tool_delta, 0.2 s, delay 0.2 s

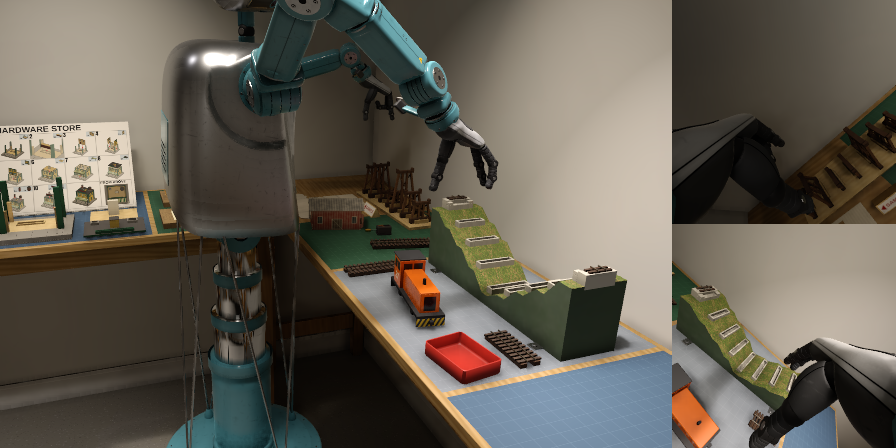R 252 301 1155, 0 100 0, 94 0 34, 96, tips 15 -12 123, 21 106 124, 4 106 125. L 149 299 2009, -1 100 -1, -94 -1 -34, 55, tips 15 1 124, 16 -95 127, 6 -44 75. Base. Camera 608, 1 32 95, 100 -2 0

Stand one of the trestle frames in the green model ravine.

R500500500 L457469593501499499498t500499500i500498499m500500499 B500500500
